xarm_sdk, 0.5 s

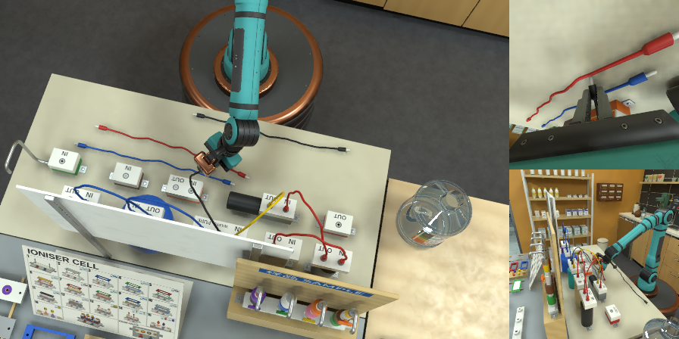R 595 117 809, 30 -31 -90, 41 90 -18, 13. Base. Camera 1116 418 2494, -32 -10 -94, -43 90 5
arm.set_servo_cartesian([595.0, 117.5, 808.8, -168.9, 23.5, 159.9])
arm.set_gripper_position(97)
base.move(0.0, 0.0, 0.0)

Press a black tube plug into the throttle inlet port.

arm.set_servo_cartesian([610.5, 123.5, 865.0, -170.7, 33.9, 161.0])
arm.set_gripper_position(0)
base.move(-0.1, 0.0, 0.0)
